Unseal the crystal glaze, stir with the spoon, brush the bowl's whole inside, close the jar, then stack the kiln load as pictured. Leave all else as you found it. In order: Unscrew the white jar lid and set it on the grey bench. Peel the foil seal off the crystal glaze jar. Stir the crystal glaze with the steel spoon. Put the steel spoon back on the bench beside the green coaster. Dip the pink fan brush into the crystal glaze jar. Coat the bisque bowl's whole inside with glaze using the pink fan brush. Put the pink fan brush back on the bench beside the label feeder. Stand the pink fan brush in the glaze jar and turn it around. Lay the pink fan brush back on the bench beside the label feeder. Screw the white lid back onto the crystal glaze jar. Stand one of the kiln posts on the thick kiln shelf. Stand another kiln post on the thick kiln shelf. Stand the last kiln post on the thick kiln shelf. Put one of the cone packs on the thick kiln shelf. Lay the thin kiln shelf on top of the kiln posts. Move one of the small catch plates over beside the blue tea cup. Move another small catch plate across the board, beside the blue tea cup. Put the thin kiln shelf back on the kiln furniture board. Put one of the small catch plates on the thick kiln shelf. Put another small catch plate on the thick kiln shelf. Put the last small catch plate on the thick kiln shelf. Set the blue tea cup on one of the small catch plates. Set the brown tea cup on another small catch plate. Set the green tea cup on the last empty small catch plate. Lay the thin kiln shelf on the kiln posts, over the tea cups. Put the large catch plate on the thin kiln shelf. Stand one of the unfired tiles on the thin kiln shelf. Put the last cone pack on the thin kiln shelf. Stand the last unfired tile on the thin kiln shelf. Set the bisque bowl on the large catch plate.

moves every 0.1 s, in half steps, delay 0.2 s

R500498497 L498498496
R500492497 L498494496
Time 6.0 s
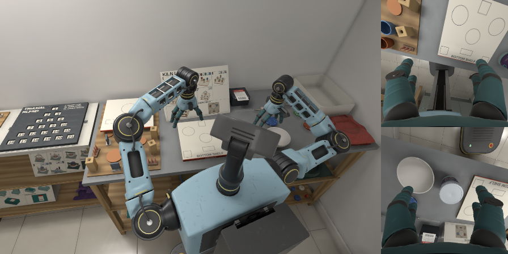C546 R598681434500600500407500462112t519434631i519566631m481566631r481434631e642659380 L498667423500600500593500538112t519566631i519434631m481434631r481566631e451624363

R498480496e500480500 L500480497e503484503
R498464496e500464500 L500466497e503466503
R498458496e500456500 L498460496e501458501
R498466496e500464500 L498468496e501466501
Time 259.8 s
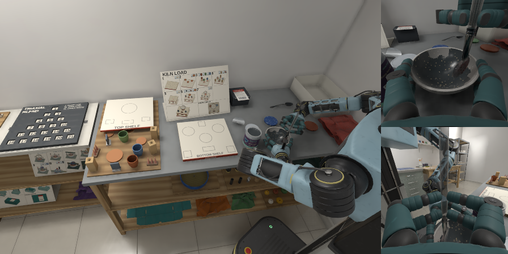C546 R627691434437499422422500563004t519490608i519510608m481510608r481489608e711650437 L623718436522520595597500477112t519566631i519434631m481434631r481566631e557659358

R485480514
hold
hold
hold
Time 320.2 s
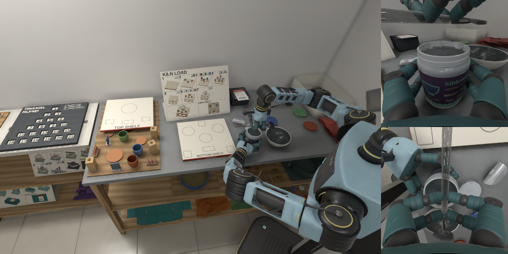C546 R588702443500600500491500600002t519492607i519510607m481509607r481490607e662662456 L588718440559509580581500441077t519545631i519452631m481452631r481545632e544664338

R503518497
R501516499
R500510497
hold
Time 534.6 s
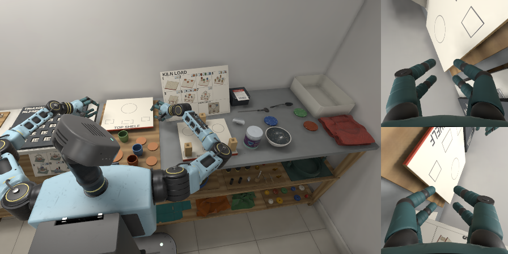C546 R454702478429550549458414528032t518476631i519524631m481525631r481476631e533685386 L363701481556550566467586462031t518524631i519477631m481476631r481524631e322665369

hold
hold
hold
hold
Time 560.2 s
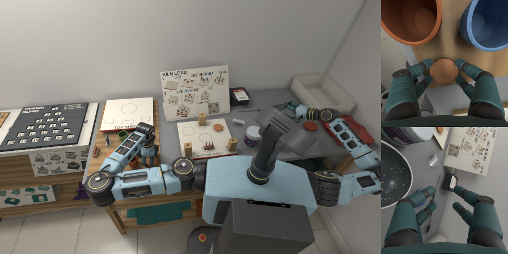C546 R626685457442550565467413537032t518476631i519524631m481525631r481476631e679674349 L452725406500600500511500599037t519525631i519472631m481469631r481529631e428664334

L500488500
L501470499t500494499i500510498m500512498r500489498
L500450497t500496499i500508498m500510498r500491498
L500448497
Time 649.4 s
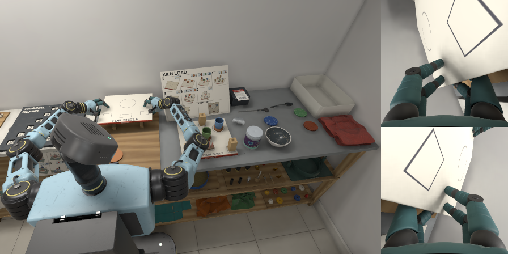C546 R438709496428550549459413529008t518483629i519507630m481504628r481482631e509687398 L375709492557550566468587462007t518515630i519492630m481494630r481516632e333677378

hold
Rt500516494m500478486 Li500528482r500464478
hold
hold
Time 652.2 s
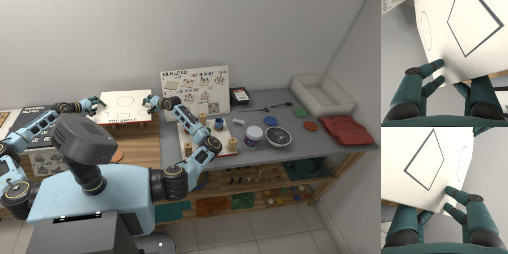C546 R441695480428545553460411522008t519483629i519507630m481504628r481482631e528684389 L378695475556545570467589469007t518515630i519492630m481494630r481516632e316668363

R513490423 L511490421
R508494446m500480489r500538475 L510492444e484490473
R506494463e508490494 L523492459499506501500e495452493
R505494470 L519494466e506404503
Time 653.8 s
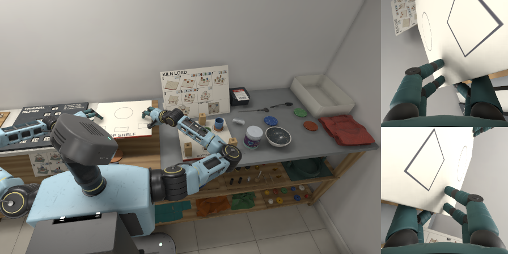C546 R444693456428545553460411522008t519483629i519507630m481503628r481482632e541680377 L381693451556546569467589468007t518516630i519493629m481495629r481517632e311643351

hold
L501492493
hold
hold
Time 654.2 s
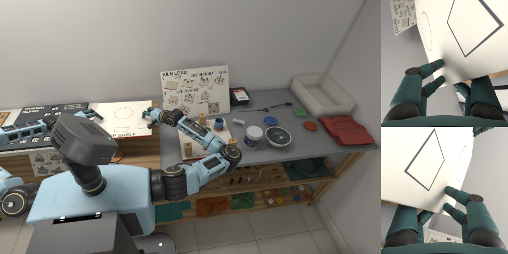C546 R444693455428545553460411522008t519483629i519507630m481503628r481482632e541680377 L381693451556546569466589468007t518516630i519493629m481495629r481517632e312641351

hold
B500498500
B499491500
R504494496 B497483500
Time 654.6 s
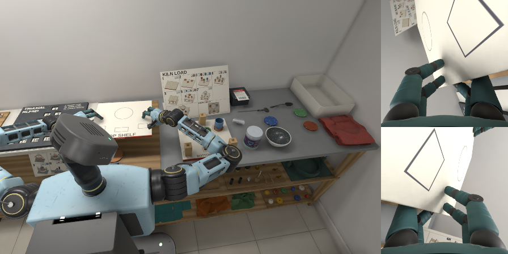C546 R444693455428545553460411522008t519483629i519507630m481503628r481482632e542680377 L381693451556546569466589468007t518516630i519493629m481495629r481517632e312641351

L507492495500500503500 B495474501
B494466501
B493459501
B492452500
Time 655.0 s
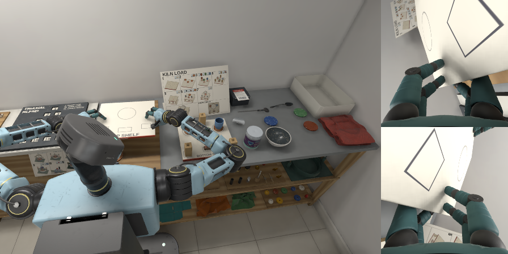C546 R455693455428545552460411522008t519483629i519507630m481503628r481482632e552680376 L392693450556546569467589468007t518516630i519493629m481495629r481517632e323641351

B491446501
Lt500479490i500528481 B490442501
B489438501
B488435501
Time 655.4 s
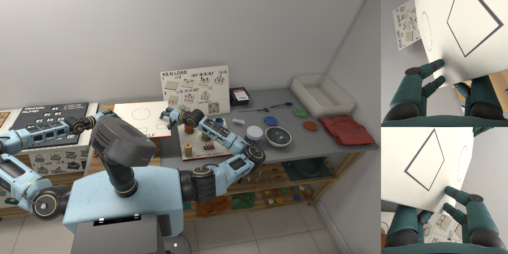C546 R474693455428545552460411522008t519483629i519507630m481503628r481482632e575680376 L411693450556546569467589468007t518516630i519493629m481495629r481517632e346641349

B488434501
B489433501
B489434501
B489436501
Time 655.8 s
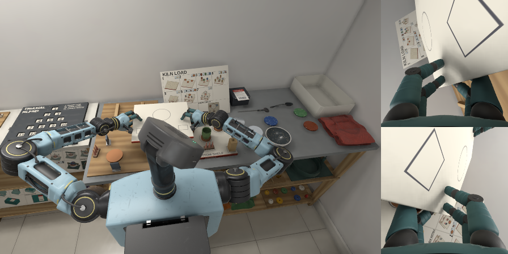C546 R503693453428545552460411522008t519483629i519507630m481503628r481482632e605680375 L440693448555546569467589468007t518516630i519493629m481495629r481517632e375641348

L498494493 B489438501
B490442501
B491448501
Rm500477484r500537479 B492454501
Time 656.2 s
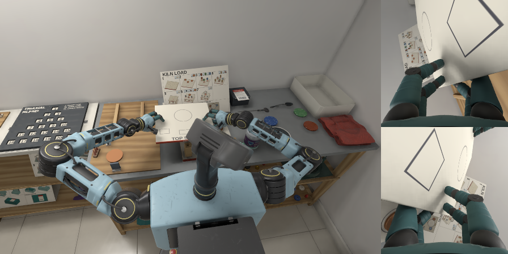C546 R534693452427545552460411522008t519483629i519507630m481503628r481482632e632680374 L472693447555546570467589468007t518516630i519493629m481495629r481517632e403641346

B493460501
B495468501
B496476501
B497484500
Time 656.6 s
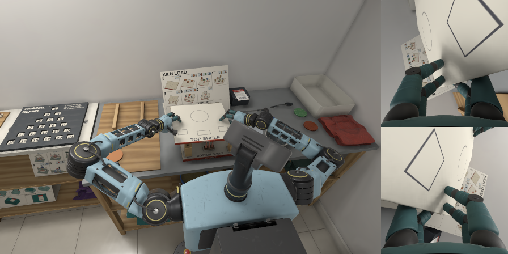C546 R551693452427545552460411522008t519483629i519507630m481503628r481482632e650680374 L488693446555546570467589468007t518516630i519493629m481495629r481517632e420641346

hold
hold
hold
hold
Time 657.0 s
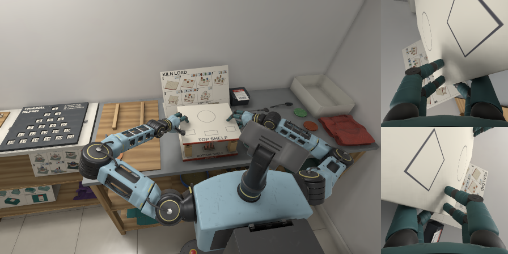C546 R556693452427545552460411521008t519483629i519507630m481503628r481482632e654680374 L494693446555546570467589468007t518516630i519493629m481495629r481517632e425642345

hold
hold
hold
hold
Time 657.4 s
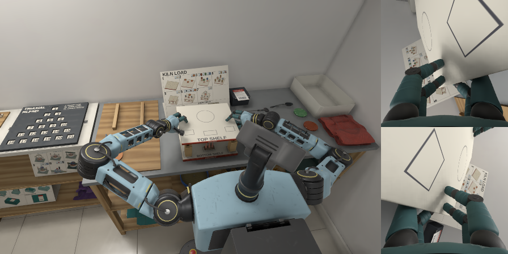C546 R555693452427545552460411522008t519483629i519507630m481503628r481482632e654680374 L493693446555546570467589468007t518516630i519493629m481495629r481517632e424641345

hold
L501494493
hold
hold
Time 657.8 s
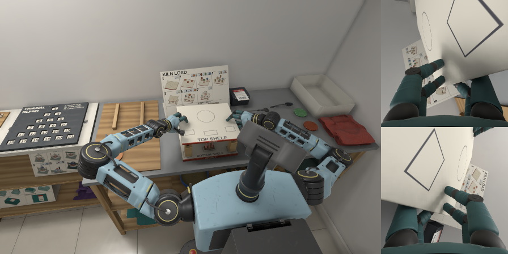C546 R555693452427545552460411522008t519483629i519507630m481503628r481482632e654680374 L493693446555546570467589468007t518516630i519493629m481495629r481517632e425641345

hold
L500494494
hold
hold
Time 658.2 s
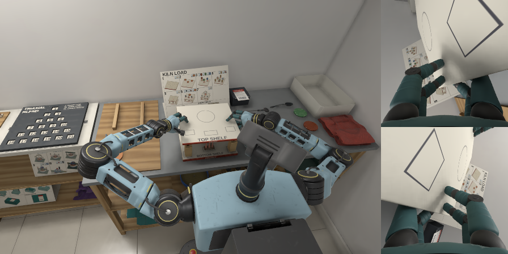C546 R556693452427545551460411521008t519483629i519507630m481503628r481482632e654680374 L493693446555546570467589468007t518516630i519493629m481495629r481517632e425641345

hold
hold
hold
hold
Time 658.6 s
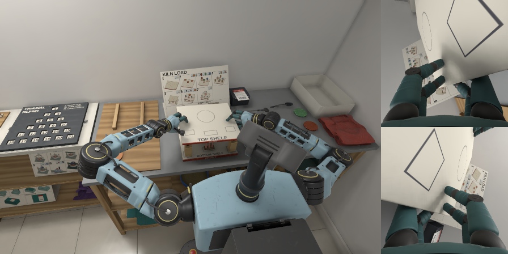C546 R556693452427545551460411522008t519483629i519507630m481503628r481482632e654680374 L493693446555546570467589468007t518516630i519493629m481495629r481517632e425641345

hold
hold
Li500528482r500464478
hold
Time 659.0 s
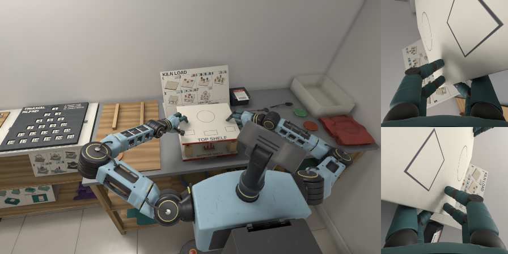C546 R556693452427545551460411522008t519483629i519507630m481503628r481482632e654680374 L493693446555546570467589468007t518516630i519493629m481495629r481517632e425641345

hold
hold
hold
hold
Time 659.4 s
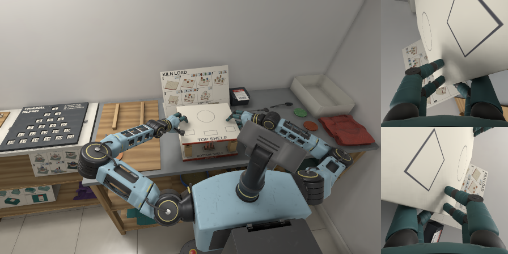C546 R556693452427545551460411521008t519483629i519507630m481503628r481482632e654680374 L493693446555546570467589468007t518516630i519493629m481495629r481517632e425641345

hold
hold
hold
hold
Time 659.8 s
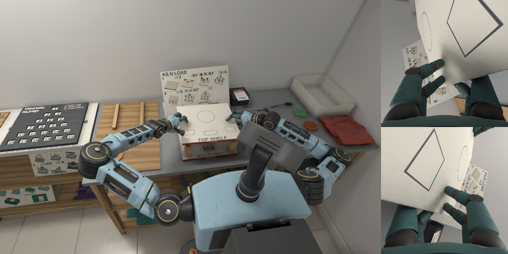C546 R556693452427545551460411521008t519483629i519507630m481503628r481482632e654680374 L493693446555546570467589468007t518516630i519493629m481495629r481517632e425641345

hold
hold
hold
hold
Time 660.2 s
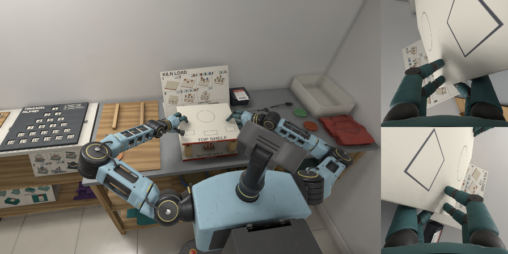C546 R556693452427545551460411521008t519483629i519507630m481503628r481482632e654680374 L493693446555546570467589468007t518516630i519493629m481495629r481517632e425641345

hold
hold
hold
Rm500477485r500537478
